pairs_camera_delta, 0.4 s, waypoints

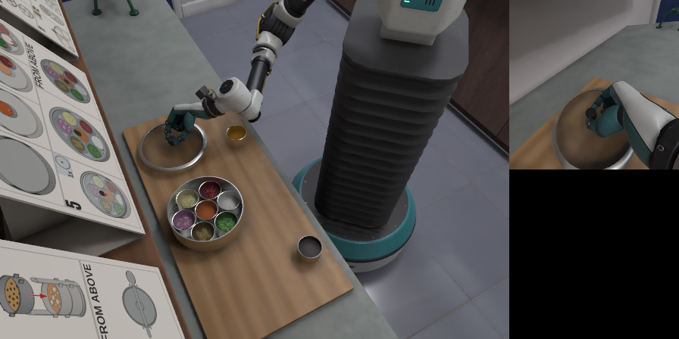R -232 -88 1107, -48 85 22, -74 -53 41, 8, tips 15 30 124, 15 63 125, 7 44 71, -10 40 63, -21 39 57. Base. Camera 886, -2 -59 -80

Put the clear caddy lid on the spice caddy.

position x=+10 y=-23 z=-65 rotation rx=+0.1 ry=-0.1 rz=+0.1 grip=-8 thumb thumb_x=+3 thumb_y=+25 thumb_z=-10 index index_x=+5 index_y=-25 index_z=-10 middle middle_x=+0 middle_y=+0 middle_z=-4 ring ring_x=+0 ring_y=+0 ring_z=-4 little little_x=+0 little_y=+0 little_z=-3 | base forward=+0 left=+0 turn_left=+0.0
